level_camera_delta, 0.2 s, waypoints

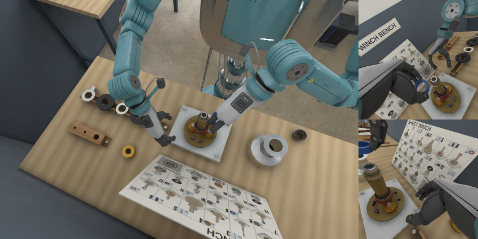R -54 602 201, 44 87 22, 10 20 -98, 55, tips 15 12 125, 22 82 126, 5 82 126. L 95 490 196, -15 98 14, 68 0 73, 36, tips 15 -20 124, 22 -71 125, 4 -72 125. Base. Camera 725, -3 93 36, 100 4 0

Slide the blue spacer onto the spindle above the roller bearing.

R500500500t500499500i500500500m500500500 L469505514500500501485t501487498i499508498m500504499 B500500500
